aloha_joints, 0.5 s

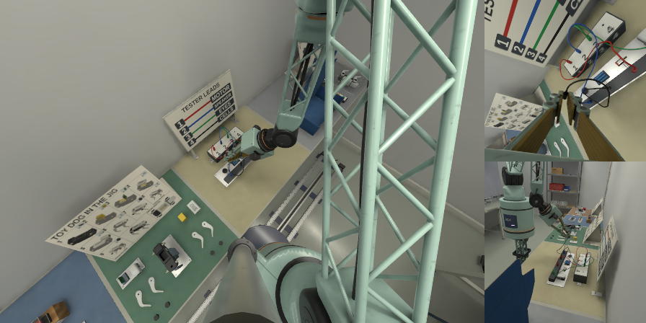R joints -47 51 140 -67 -43 71, 237 528 210, -38 52 -77, 50 -59 -64, 12. Torso joints 334. Base. Head 42 66. Camera 24 250 940, 30 27 -91, 67 -74 0
[-0.813, 0.883, 2.449, -1.177, -0.750, 1.234, 0.07, 0.334, 0.000, 0.000, 0.000, 0.732, 1.154]

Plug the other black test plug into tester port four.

[-0.792, 0.892, 2.401, -0.980, -0.789, 0.759, 0.00, 0.334, 0.000, 0.000, 0.000, 0.730, 1.151]
